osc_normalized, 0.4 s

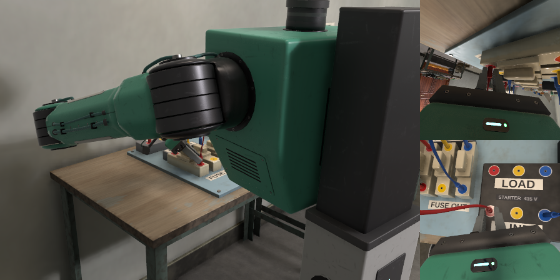R 495 -318 58, 53 22 -82, 38 -92 0, 19. L 529 -96 57, -41 -60 -69, 82 -57 0, 13. Base. Camera -450 589 558, 75 -56 -34, -59 -80 2

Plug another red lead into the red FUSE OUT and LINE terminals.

[-0.006, -0.003, 0.013, 0.000, 0.000, 0.000, 0.51, 0.000, 0.012, 0.011, 0.000, 0.000, 0.000, 0.51, -0.002, 0.002, 0.001]
